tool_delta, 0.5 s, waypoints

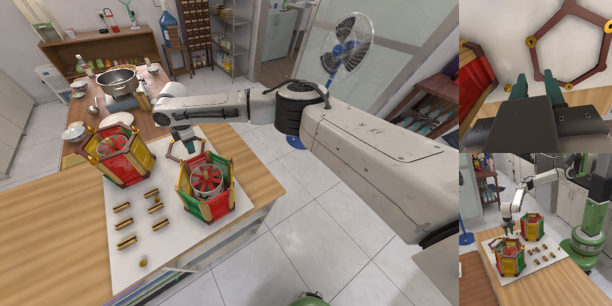R -164 478 411, 0 100 0, -51 0 86, 32. Base. Camera 1404, 0 78 62, 100 0 0

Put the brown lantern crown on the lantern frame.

R502500571499500500500 B500500500
